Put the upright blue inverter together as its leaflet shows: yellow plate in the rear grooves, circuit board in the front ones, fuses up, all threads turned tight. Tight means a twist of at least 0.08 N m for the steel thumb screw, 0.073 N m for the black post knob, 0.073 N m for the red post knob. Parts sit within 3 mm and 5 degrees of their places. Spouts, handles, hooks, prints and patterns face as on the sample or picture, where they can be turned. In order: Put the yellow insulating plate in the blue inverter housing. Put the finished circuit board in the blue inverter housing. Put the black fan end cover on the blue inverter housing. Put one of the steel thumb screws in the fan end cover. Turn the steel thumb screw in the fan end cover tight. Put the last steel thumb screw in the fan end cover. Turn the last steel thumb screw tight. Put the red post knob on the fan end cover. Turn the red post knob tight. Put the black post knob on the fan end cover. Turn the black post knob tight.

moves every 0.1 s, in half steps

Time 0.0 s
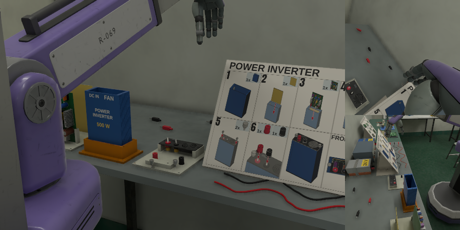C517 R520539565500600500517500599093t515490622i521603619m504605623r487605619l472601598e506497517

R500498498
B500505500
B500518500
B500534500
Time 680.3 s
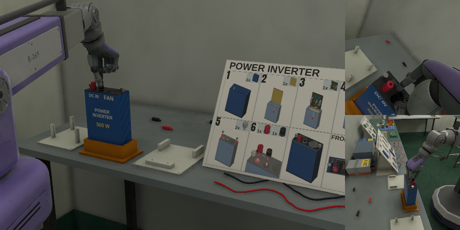C517 R446574588500600500527500596000t508535622i525565623m507535580r491531574l483531564e438527536

Rt495507500i505493499
Rt503510499i498490498
Rt509514497i495487497
Rt511512497i495490497
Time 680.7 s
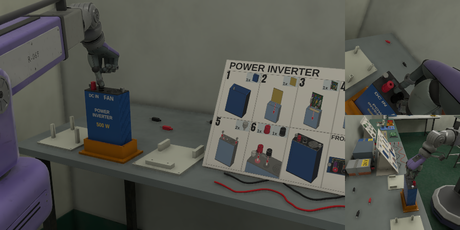C517 R446574589500600500527500596000t507539623i525557622m507536580r491531574l483531564e438527536

Ri496492498
Rt510511496
Rt509512495i496491497
Rt509513495
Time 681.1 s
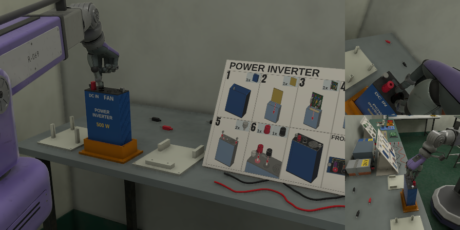C517 R446574588500600500527500596000t511537623i522560622m507536580r491531574l483531564e438527536

Rt509514494i496490496
Rt508515494
Rt507515493i497487496
hold
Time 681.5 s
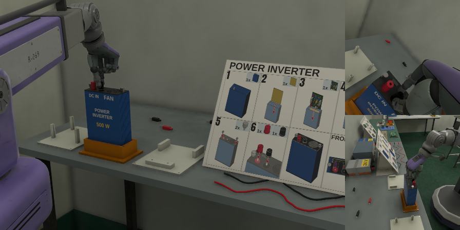C517 R446575588500600500527500596000t518537623i516562622m507535580r491531574l483531564e438527536

Rt501501499i499500500
Rt500498499i499503500
Rt500496500i499505501
Rt499497500i500504501
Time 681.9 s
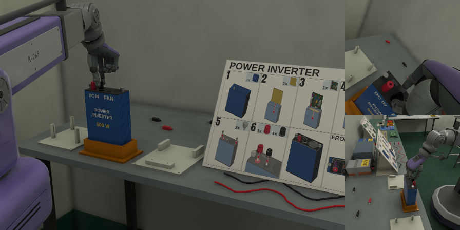C517 R446574588500600500527500596001t518534622i515566623m507535580r491531574l483531564e438527536

Rt494499500i505502501
Rt489502500i510498501
Rt488505500i512495500
Rt492506500i507494499
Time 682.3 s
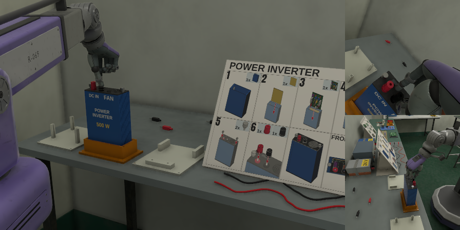C517 R446574588500600500527500596000t506536622i527564623m507535580r491531574l483531564e438527536

Rt500509499i500492498
Rt507513497i496488497
Rt510515496i495487497
Rt510511497i496492498
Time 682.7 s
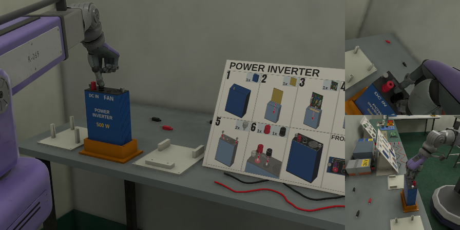C517 R446574589500600500527500596000t508539623i525557622m507536580r491531574l483531564e438527536

hold
Rt510512496i497492498
Rt510512495i496492497
Rt510513494i496491497
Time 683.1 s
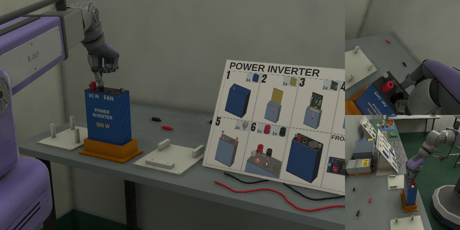C517 R446574589500600500527500596000t511538623i521560622m507536580r491531574l483531564e438527536

Rt510514494i496489497
hold
Rt508515494i499487496
hold
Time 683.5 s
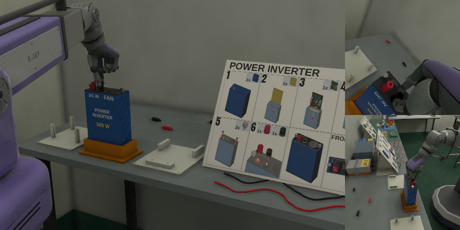C517 R446574588500600500527500596000t516537623i517562622m507535580r491531574l483531564e438527536

Rt503500499i498502500
Rt502497499i498505501
Rt501497499
Rt497498500i503503501
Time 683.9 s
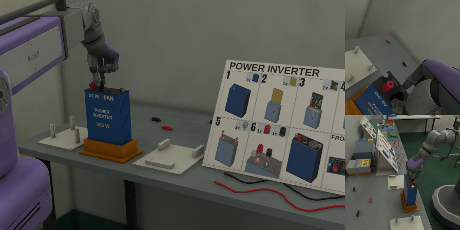C517 R446574588500600500527500596002t518534622i515567623m507535580r491531574l483531564e438527536

Rt491500500i508500501
Rt487503500i511496500
Rt489505500i509495500
Rt497507499i503493498
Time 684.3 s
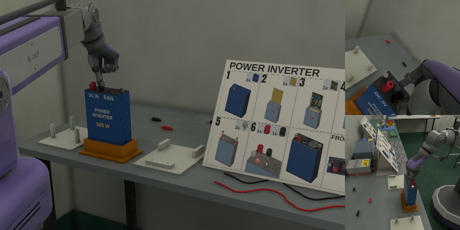C517 R446574588500600500527500596000t504536622i527563623m507535580r491531574l483531564e438527536

Rt505511498i498490498
Rt510515496i495487496
Rt511511498i496491498
Rt510511497
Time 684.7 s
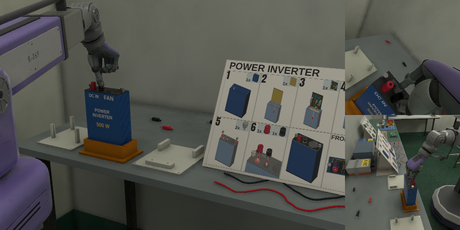C517 R446574589500600500527500596000t508539623i525558622m507536580r491531574l483531564e438527536

Ri496492497
Rt510512495i496491497
Ri496490497
Rt510513494i496489496
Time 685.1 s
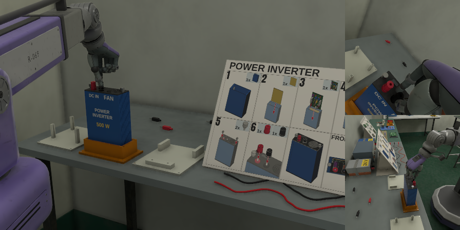C517 R446574588500600500527500596000t511538623i521561622m507535580r491531574l483531564e438527536

hold
Rt509515494i498487496
hold
Rt504501499i499501500
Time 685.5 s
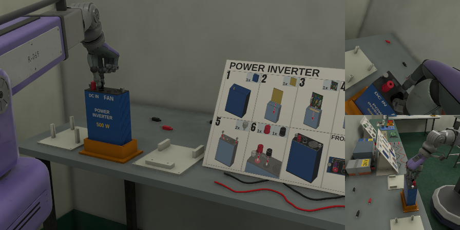C517 R446574588500600500527500596000t516537623i516563622m507535580r491531574l483531564e438527536

Rt502498499i499503500
Rt501497499i499504500
Rt499498500i501503501
Rt493499500i506501501
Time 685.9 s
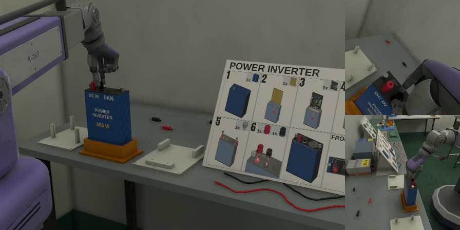C517 R446574588500600500527500596002t517534622i516567623m507535580r491531574l483531564e438527536

Rt488502500i510498501
Rt488505500i511495500
Rt494507500i506494499
Rt502510499i500491498
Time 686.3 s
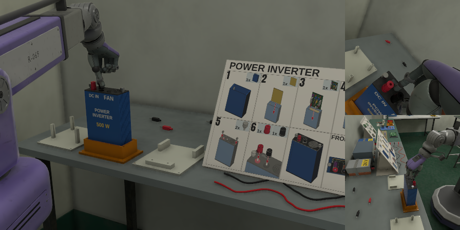C517 R446574588500600500527500596000t505537623i527561623m507536580r491531574l483531564e438527536

Rt508514497i495488497
Rt510515496i495487497
Rt510511497i496492498
Rt510511496
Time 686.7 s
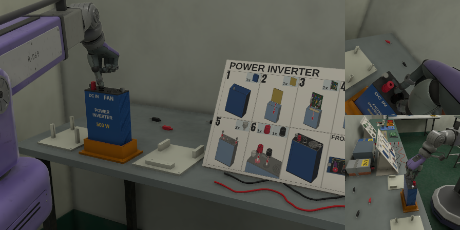C517 R446574589500600500527500596000t508538623i524557622m507536580r491531574l483531564e438527536

Rt510512496i496492498
Rt510513495
Rt510514494i496491497
Rt510514494
